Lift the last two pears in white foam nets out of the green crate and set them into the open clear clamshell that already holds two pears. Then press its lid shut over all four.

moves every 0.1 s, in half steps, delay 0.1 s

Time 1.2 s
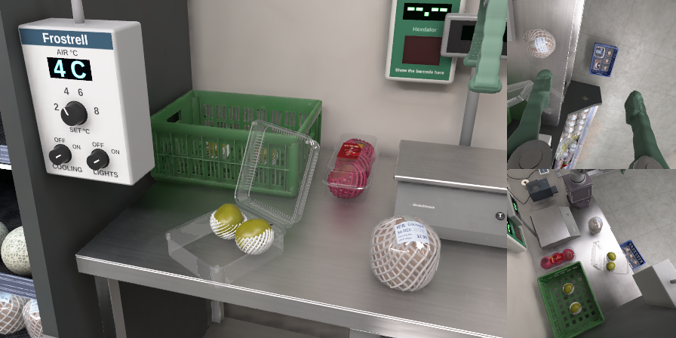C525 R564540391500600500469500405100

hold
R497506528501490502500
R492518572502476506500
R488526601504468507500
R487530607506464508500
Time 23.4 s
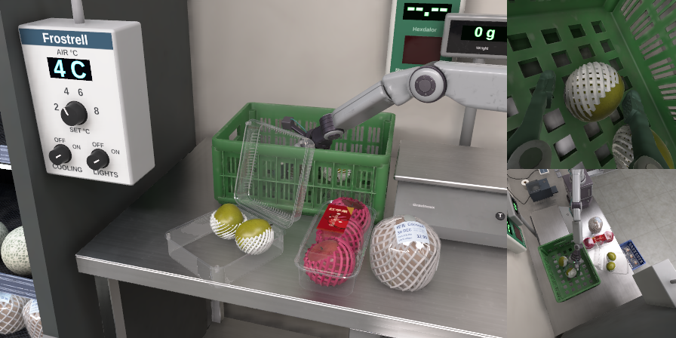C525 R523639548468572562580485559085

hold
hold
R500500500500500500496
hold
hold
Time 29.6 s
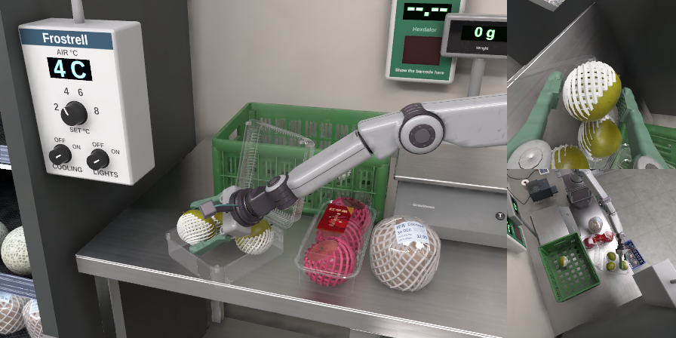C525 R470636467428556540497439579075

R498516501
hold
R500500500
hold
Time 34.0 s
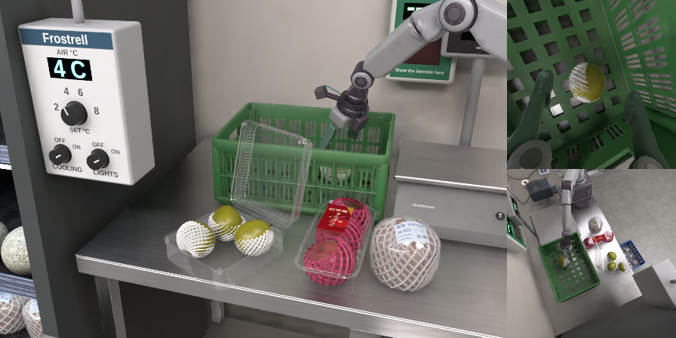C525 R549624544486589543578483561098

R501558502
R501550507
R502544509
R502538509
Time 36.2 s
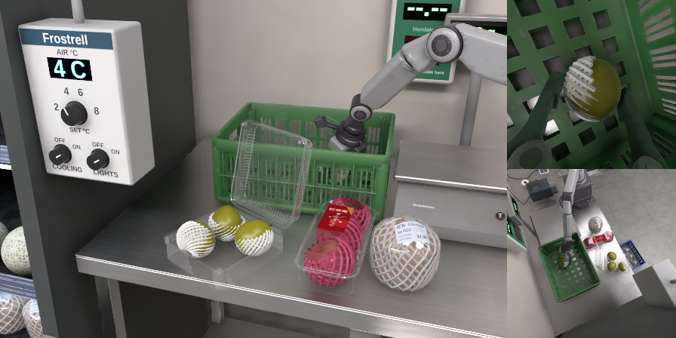C525 R550641546485589544578483561074

hold
R500500500500500500497
hold
hold
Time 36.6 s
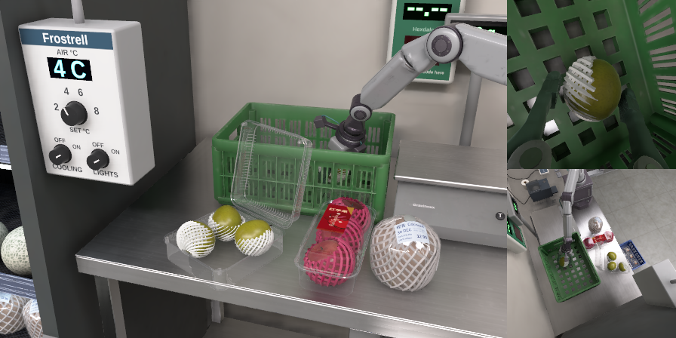C525 R550641546486589544578483561078

R500500500500500500496
hold
R500500500500500500495
hold
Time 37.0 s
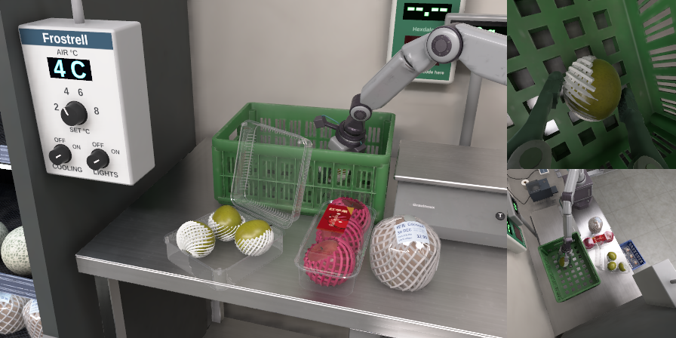C525 R550641546486589544578483561076

hold
hold
R499482496
R498462491
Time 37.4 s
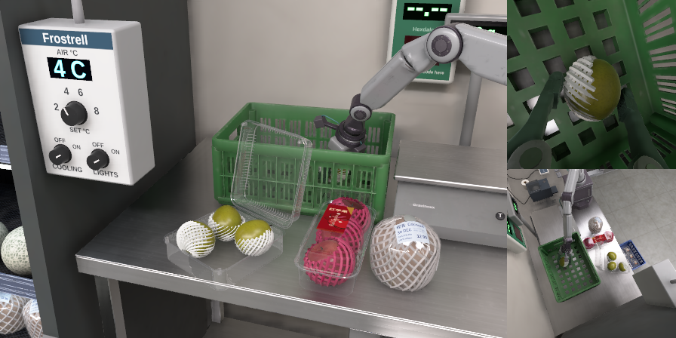C525 R550641546486589544578483560074

R497452490
R497456490
R498472494
hold
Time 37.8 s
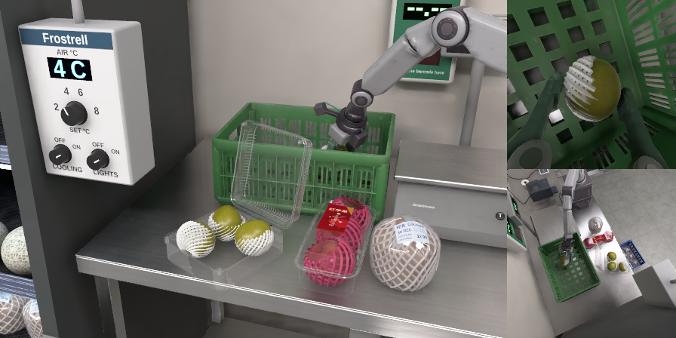C525 R549631544485589544578483561074

hold
hold
R500454500
R499408498
R496388493500498500500
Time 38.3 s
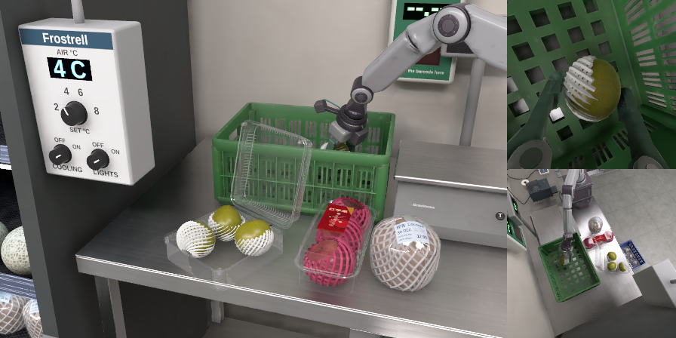C525 R549628543486589544578483561074

R494392487
R489396478502496499500
R487398469504492499500
R488402458504490499500
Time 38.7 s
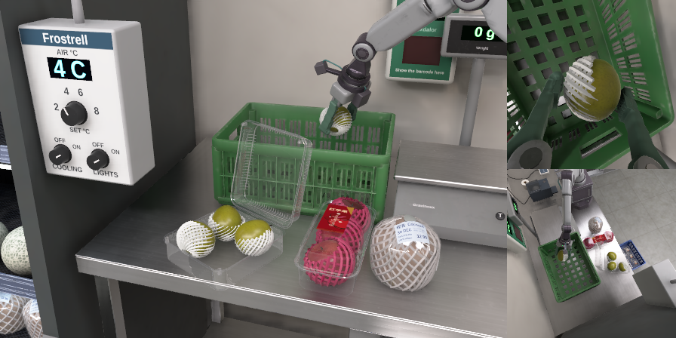C525 R548604541485589544577482562074

R489404452503492497500
R492406447503492497500
R495410441502490499500
R492418434503486497500
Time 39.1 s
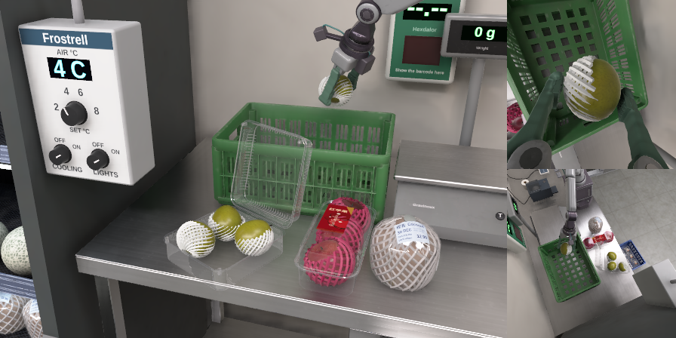C525 R546583530483587545572480566074

R481430427504484499500
R462452420506480498500
R446474417509476498500
R435498416509474498500
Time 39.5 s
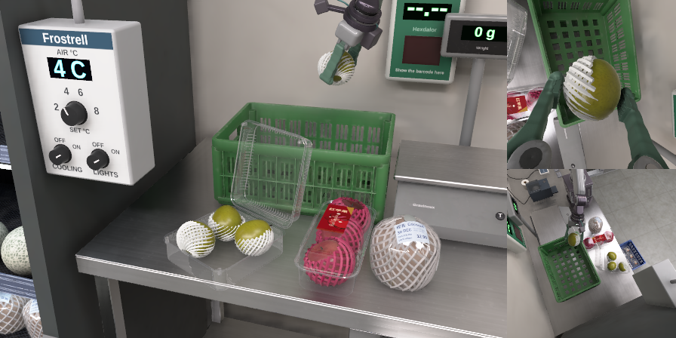C525 R542568515478586546563476574074

R429510418507474499500
R429518418507474499500
R432518416507472502500
R437520412507472502500
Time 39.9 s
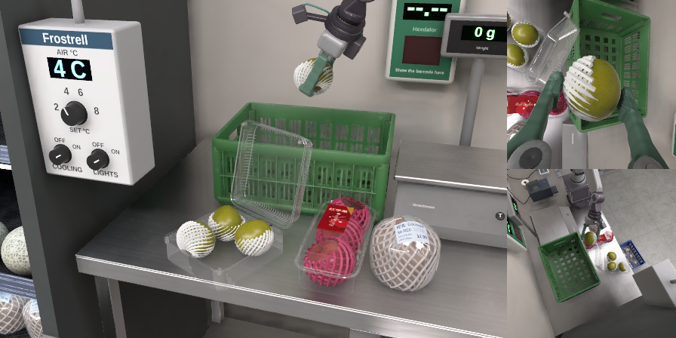C525 R528569497470583547547470583074

R440522412506474501500
R438530416506476501500
R436540423504476502500
R433552436504480502500
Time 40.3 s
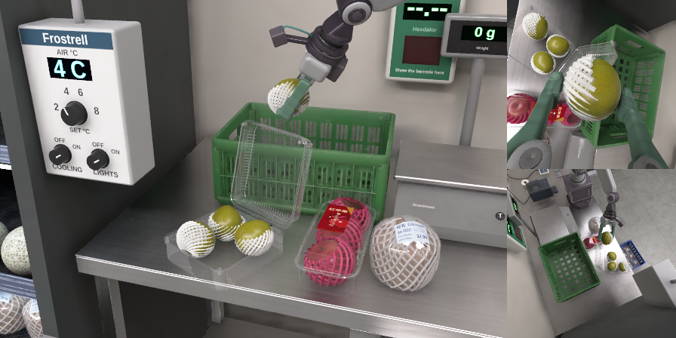C525 R514575478461581544531466589074

R432564450504484502500
R437574462504488502500
R440582469503490503500
R446588472503490503500
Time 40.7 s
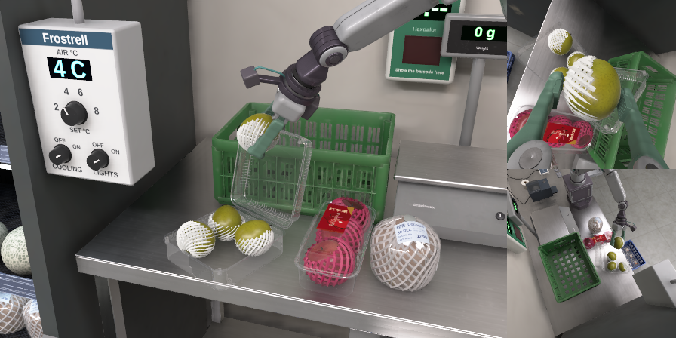C525 R500588466455579541520463591074

R452592470501490502500
R457592468501490502500
R463594465501490502500
R471596465501490502500
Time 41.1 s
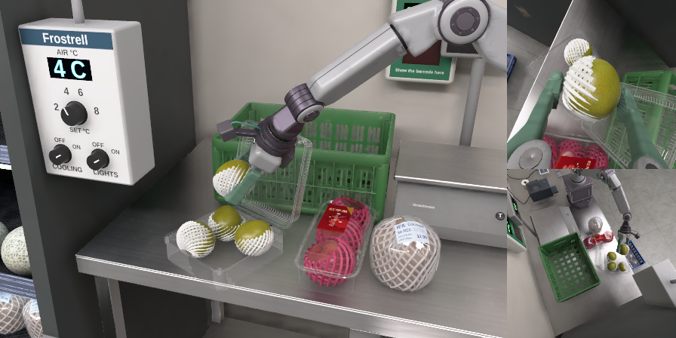C525 R490608459451578539513462592074

R476590465498490501500
R488556479498494501500
hold
R500500500
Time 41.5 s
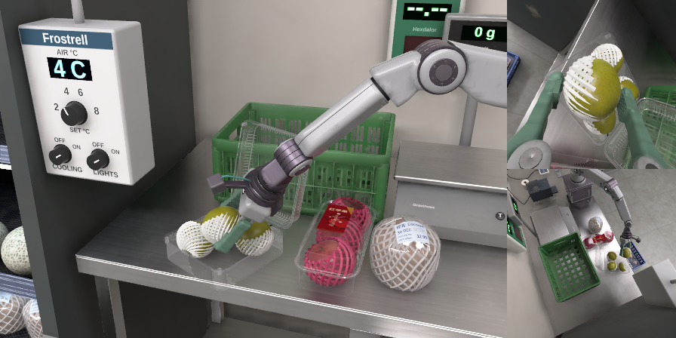C525 R485626452449578536508462592074

hold
R500504503
R495524504
R492546506
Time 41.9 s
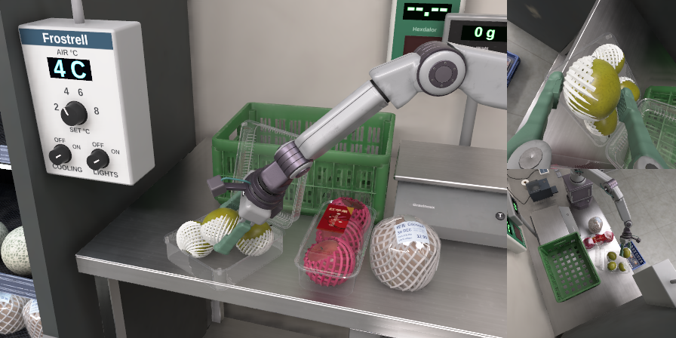C525 R485626452448578536508462592074

R492556509
R492554509
R494544505
R500540500502500499511
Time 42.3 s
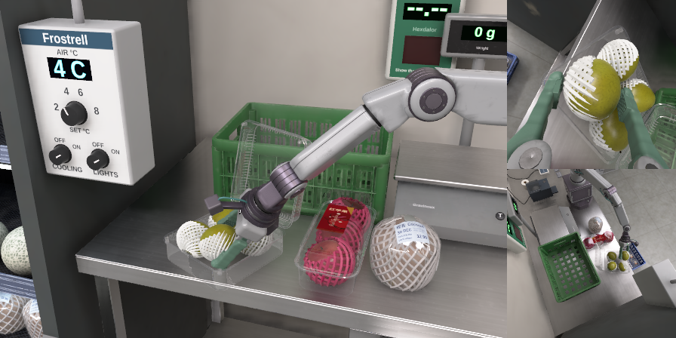C525 R483636454448577536508462592074

R504540499
hold
R509530495
hold
